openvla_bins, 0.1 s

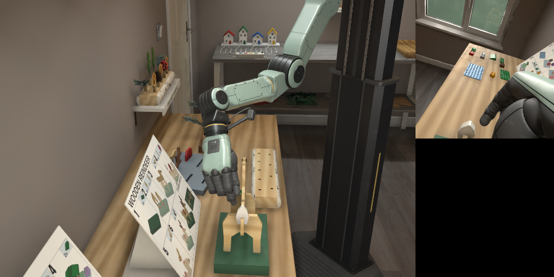R 70 150 1171, 31 90 30, -27 39 -88, 14, tips 19 31 148, 21 77 150, 8 52 87, -13 48 79. Base. Camera 834, -2 -91 -41

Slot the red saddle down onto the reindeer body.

123 121 140 130 133 136 24 128 126 129 128 132 129 128 128 130 128 128 130 128 128 128
